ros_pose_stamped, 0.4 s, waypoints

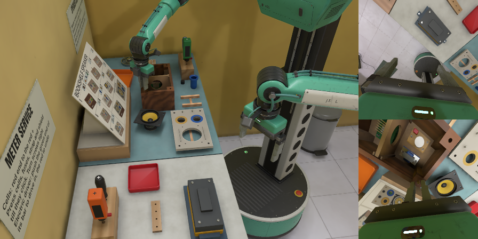R 518 -413 147, 0 0 -100, -25 97 0, 16. L 549 290 334, 0 0 -100, 0 -100 0, 110. Base. Camera 1097 652 963, -45 -61 -65, -80 60 -1
right_pose: {position: {x: 0.5179, y: -0.4130, z: 0.1472}, orientation: {x: -0.124, y: 0.992, z: -0.001, w: 0.002}}
right_gripper: {position: 0.0160}
left_pose: {position: {x: 0.5490, y: 0.2905, z: 0.3343}, orientation: {x: 1.000, y: 0.000, z: -0.001, w: 0.000}}
left_gripper: {position: 0.1100}
base: {forward: 0.0000, left: 0.0000, turn_left: 0.000}

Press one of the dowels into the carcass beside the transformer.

right_pose: {position: {x: 0.5187, y: -0.4132, z: 0.1369}, orientation: {x: -0.126, y: 0.992, z: 0.002, w: -0.002}}
left_pose: {position: {x: 0.5498, y: 0.2899, z: 0.3336}, orientation: {x: 1.000, y: 0.000, z: -0.001, w: 0.001}}
base: {forward: 0.0000, left: 0.0003, turn_left: 0.000}
